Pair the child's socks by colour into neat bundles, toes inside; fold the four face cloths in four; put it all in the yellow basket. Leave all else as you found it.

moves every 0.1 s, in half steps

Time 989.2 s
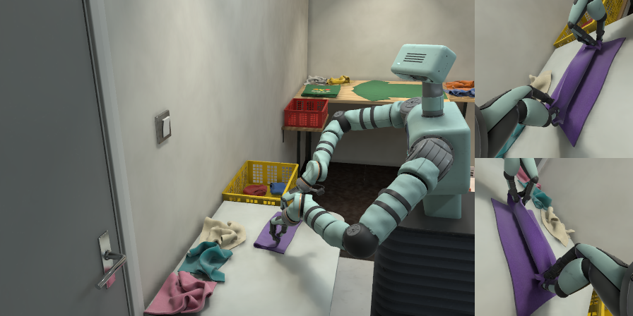C521 R543715641491600499401491487000t510525604i517536603m506539606e606642702 L529714593496600503574505433000t518449598i519437608m504463602e577664508

hold
hold
hold
R502496502
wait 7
R504498500 L506500499
R506502499 L510502497
R508504497 L512506497
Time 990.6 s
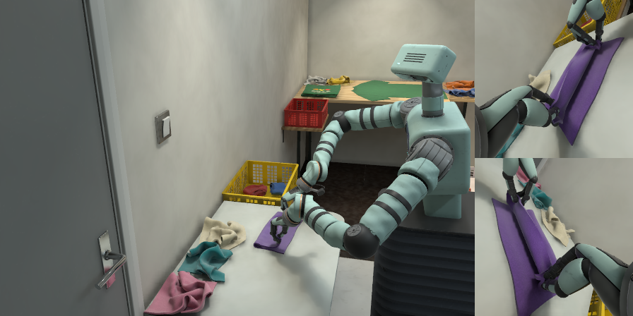C521 R544716641491600499401491487000t510525604i517536603m506539606e606642702 L530715593496600503574505433000t518449598i519437608m504463602e578665508

R510504497 L512508497
R512508497 L512510497
R512510497 L512512497
R510510497 L510512497
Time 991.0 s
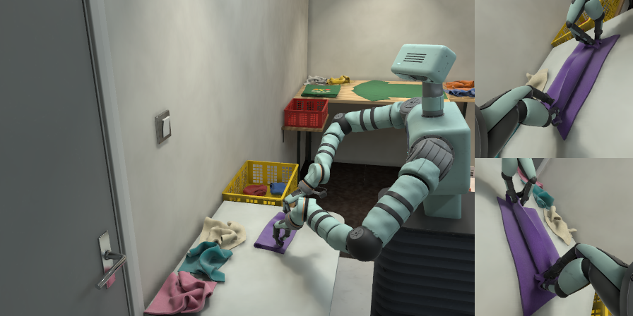C521 R545718640491600499401491487000t510525604i517536603m506539606e607644702 L532718592496600503574505432000t518449598i519437608m504463602e579666507

R508510499e498504496 L510510497
R506508499 L508508497
R506506499 L504506500
hold
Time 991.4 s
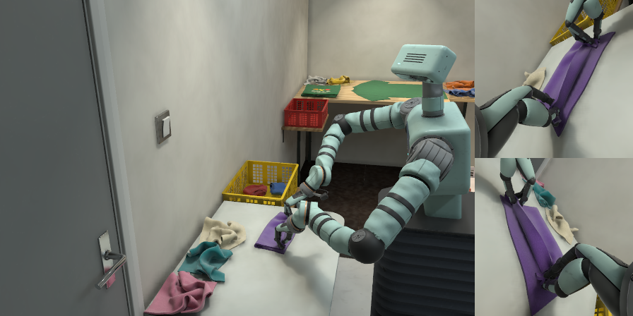C521 R546720639491600499401491487000t510525604i517536603m506539606e607645702 L534720591496600503574505433000t518449598i519437608m504463602e581668507

hold
L502498500
hold
R504502500 Lt495514505i499517497m500488503
R506502501t504514496i500498499m497500498 L504498500t493532507i498514496m500481503
R508502501t503500499i501515502m498512500 L506498497t493542506i498508496m501474503
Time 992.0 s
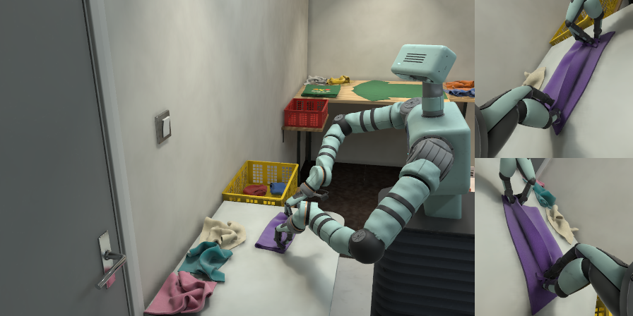C521 R547720639491600499401491487000t510525604i517537604m506539605e607645702 L534720591496600503574505432000t518457600i519443607m504457603e581668506

R508502501t503490500i501525502m499524501 L508498497t492547501i499498496m501471501
R508500501t503487501i500524501m499521500 L508496497t498521499i500491498m501475498
R508498503i499522499m499520499 L506496497t501500499i500491499m501482497
R506498503t500495500i499516498m499513498 L506498497t502490501i500494501m500496500
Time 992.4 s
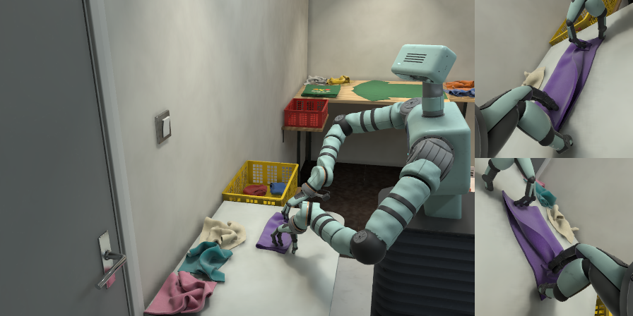C521 R548720640491600499401491487034t513515605i518562605m504563605e608646702 L535720591496600503574505433049t511494604i517439603m505425603e581668506

R506498501t500499500i499511499m499509499 L506498497i500497502m499508502
R508498501 L506496497m499512502
R508498501i500502500m500501500 L508496497m499509501
R508498501i501499501m500498501 Lt500499500
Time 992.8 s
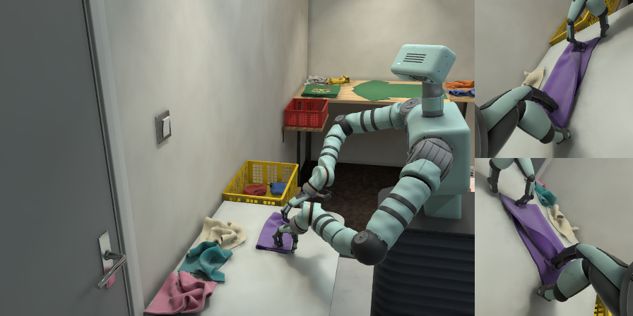C521 R549720640491600499401491487045t513514605i517572604m503572604e608646703 L536720590496600503574505433039t513486605i517436605m504434605e582668505

Ri501498501m500496501 L504498500i500501500m499500500
Ri501496501m500495501 Lt501490499i500506500m500502500
Ri500496501m500494501 Lt501483496i500511498m500505499
Ri500496501m501495501 Lt501483496i500511498m500506499
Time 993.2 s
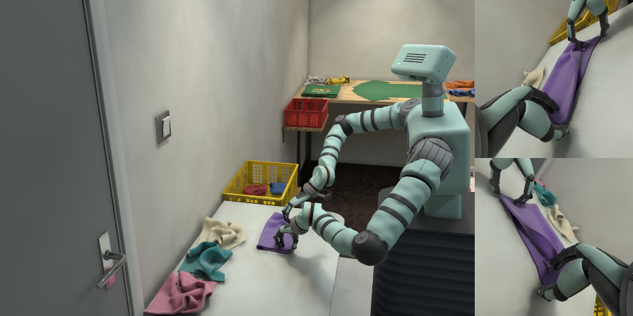C521 R550720640491600499401491487041t513514605i518568605m503568605e608646703 L536721590496600503574505433026t513478604i517442605m503436605e582668505

Ri500496500m501495500 Lt500492498i500506499m500505499
R502498500 Lt500501501i500501500m500503500
Ri500498500m500497500 Lt499504502i500499501
Ri500498500m500497500 Lt500505502m500501501
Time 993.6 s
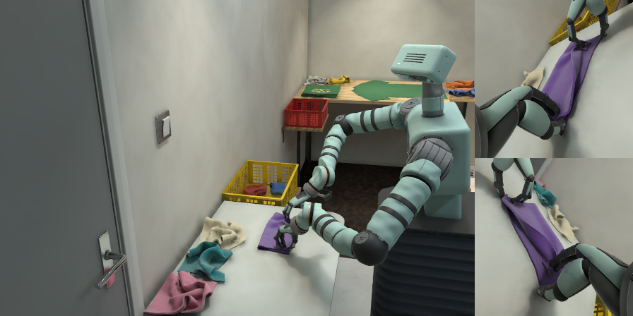C521 R550720640491600499401491487037t513514605i518564605m504564606e608646703 L536721590496600503574505433016t513473603i517447604m503441604e582668505

R504494500 L502492500t500504501i500499501
R506484501 L504482498t500503501
R506474501500498500500m500499499 L506474497m500501500
R506468503500496500500i500501500m500501499 L508470497502504500500t500504501i500496501
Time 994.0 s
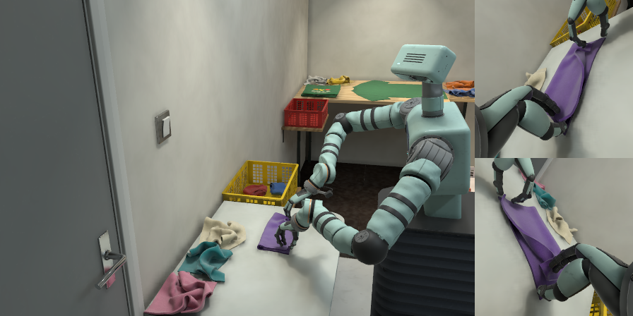C521 R551717640491600499401491486035t513515605i518563605m504562605e609644704 L537717589496600503573505432020t513476604i517446605m503442605e582667504

R507468505500492500500m500502500 L504468496500510500500t500509500i500490500m500495500
R505472506500484498500 L500470496500518500500t500509500i500491500m500494500
R503474508502478498500 L496474496500526500500
R501476508502476498500m500501500e497456508 L494478499500528498500
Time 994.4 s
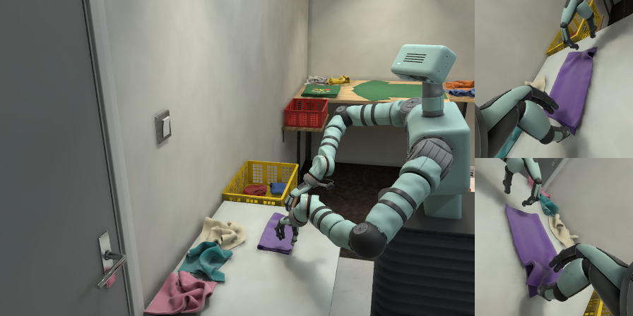C521 R551711641493600499404492473036t513515605i518564605m504564605e609638708 L536711589497600504562505421036t513485604i517437605m503436605e579660501

R501478508500476498500 L492478499500528498500
R501480506500476496500 L490478499498528500500
R499484508502474496500 L486482499498528500500
R495486509502474498500 L482484500500528500500
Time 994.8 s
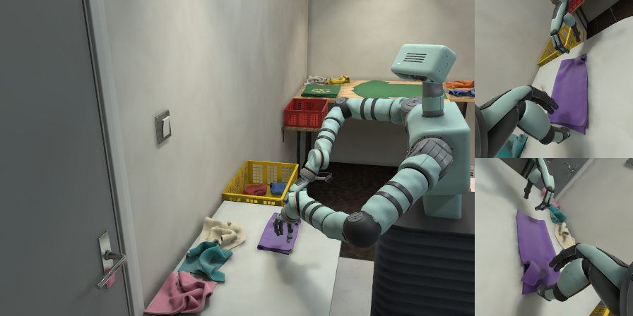C521 R551708643495600498411495455037t513515605i518564605m504564605e609629709 L533708588498600503543504410037t513485604i517436605m503436605e575652501

R493488509500476498500 L478486502500528500500
R493490509500480498500 L478490502500526500500
R493492509500482498500 L480492504500522500500
R495494507502486498500 L482494504500516500500
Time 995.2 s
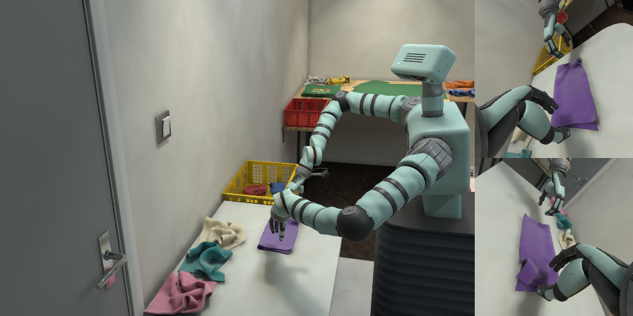C521 R549706645497600497419496441037t513515605i518564605m504564605e607621707 L528706589499600504526504403037t513485604i517436605m503436605e571649504

R496496504502490498500 L488496503500512500500
hold
hold
L502496500
hold
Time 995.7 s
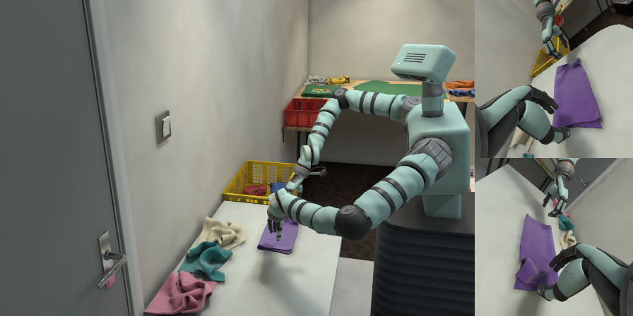C521 R548706645498600498421497439037t513515605i518564605m504564605e605618705 L527706589499600504522504403037t513485604i517436605m503436605e570650505

hold
hold
Re507516509
Re516540520
Re523554524
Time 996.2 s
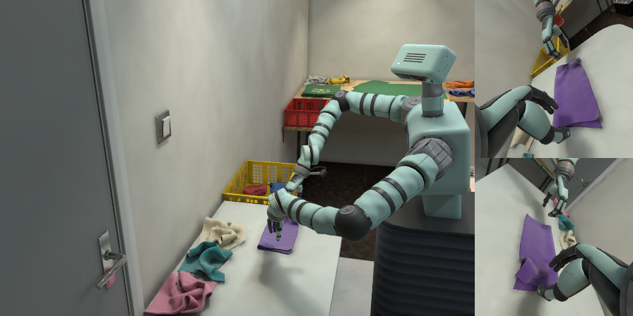C521 R548706645498600498421497439037t513515605i518564605m504564605e607622707 L526706589499600504522504403037t513485604i517436605m503436605e570650505

Re527564523
Re528570519
R502498500e530576515
Re531578509
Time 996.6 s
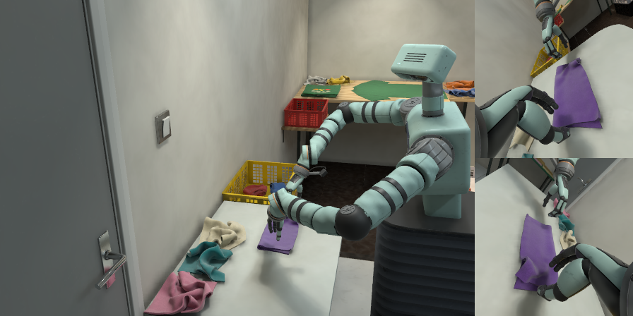C521 R548706645498600498421497439037t513515605i518564605m504564605e613637712 L527706589499600504522504403037t513485604i517436605m503436605e570650505

Re522558502
hold
hold
hold
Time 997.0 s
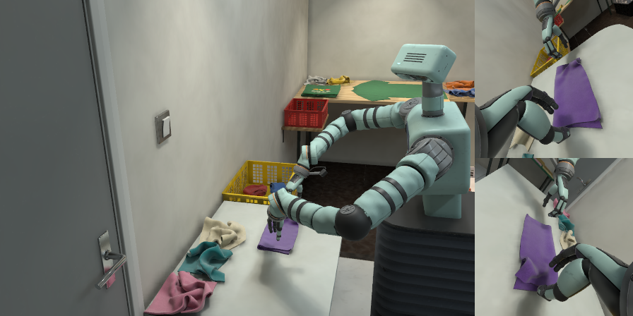C521 R548706645498600498421497439037t513515605i518564605m504564605e616644712 L527706589499600504522504403037t513485604i517436605m503436605e570650505

R501498490500498502500 L502498500500502500500
R502498478500494502500 L502498500500504500500
R501500468500490500500 L500498498500508500500
R498502462500488500500 L498500496500510500500
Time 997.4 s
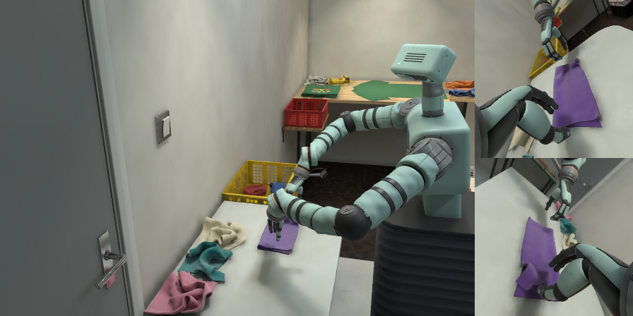C521 R548706641497600498424497435037t513515605i518564605m504564605e614645710 L526706589499600504519504402037t513485604i517436605m503436605e570650506

R497504456500488500500 L497500494500510500500
R497506454500486500500 L497500494500510502500
R499508456498486500500 L497500494500510502500
R500512460498486500500 L497498492500512500500
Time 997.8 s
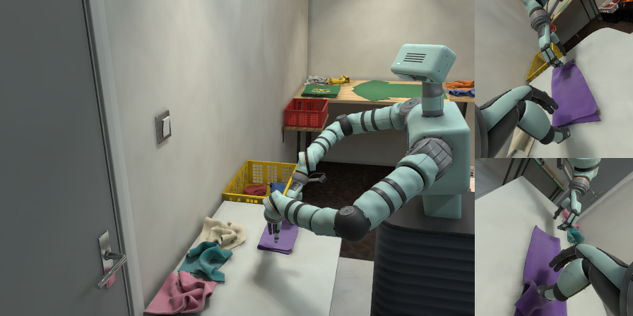C521 R547709631498600497431497428037t513515605i518564605m504564605e609647704 L525707588499600504511504401037t513485604i517436605m503436605e570651507

R500514464500484500500 L497498492500512500500
R498518466500482502500 L497498494500512500500
R498528466500480502500 L497500490498514500500
R499538470500480500500 L497500488498516500500e491496511
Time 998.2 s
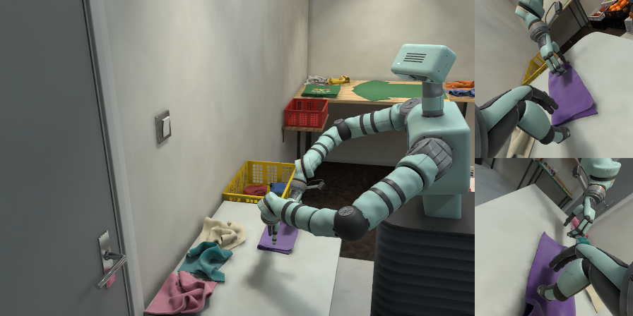C521 R546714623498600497442497419037t513515605i518564605m504564605e605650696 L524707586500600504500504400037t513485604i517436605m503436605e570651508

R500532480500480500500 L497498492500518500500
R501520492498482502500 L498498496500516500500
R508508517498488502500 L500500502500512502500
R516500539500490500500 L503500506500512500500
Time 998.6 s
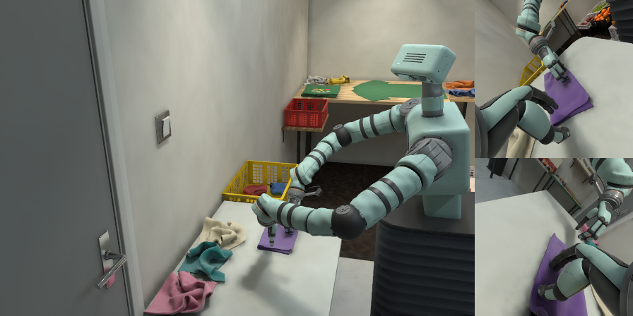C521 R546720621498600496453496412037t513515605i518564605m504564605e605654693 L523708584500600504488504401037t513485604i517436605m503436605e568651510

R517498550500492500500 L505500508498510500500
R518498552500492500500 L505502508498510500500
R518498552500492500500 L503502508500510500500
R518498552500492500500 L503502510500508500500
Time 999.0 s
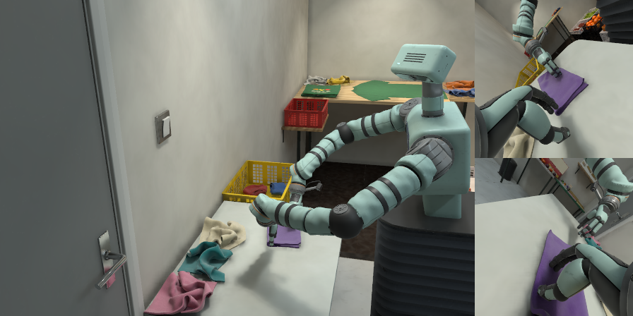C521 R549720633498600496459496409037t513515605i518564605m504564605e610654701 L523709586501600504480504402037t513485604i517436605m503436605e567652513

R515496549500492500500 L505502510500506502500
R512496541500492498500 L505502512500508502500
R503490532502492498500 L505502512500508500500
R492484523502492500500 L503502510500506500500
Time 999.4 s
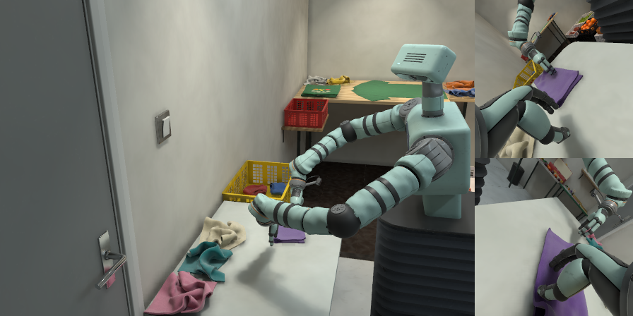C521 R551719642499600497465497407037t513515605i518564605m504564605e614653706 L524710588501600504475504403037t513485604i517436605m503436605e566654516

R484474518500492500500 L503504508500506500500
R479466514500494500500 L503502510
R481470512500496500500 L503500508500502500500
R485474508500496500500 L502500504500504500500
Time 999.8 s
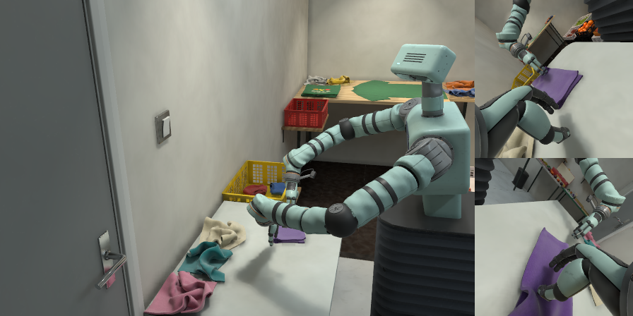C521 R547714645499600496469496405037t513515605i518564605m504564605e613651705 L524712590501600504471504404037t513485604i517436605m503436605e566654518

R492484505 L502498504
hold
R502496500
hold
